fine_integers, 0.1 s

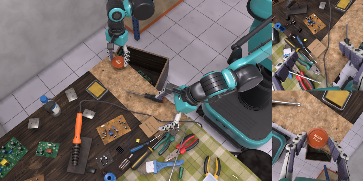R 644 -497 76, 20 8 -98, 35 -94 0, 65. L 712 -169 127, 49 -41 -77, -64 -77 0, 116. Camera 966 78 987, -26 -39 -88, -73 67 -8
64369,-49693,7598,-30348,-5415,-3239,6496,71238,-16854,12734,25866,-9419,9424,11600

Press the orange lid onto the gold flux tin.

62848,-51480,7426,-30379,-5422,-3148,5016,71252,-16849,12722,25874,-9424,9434,11547
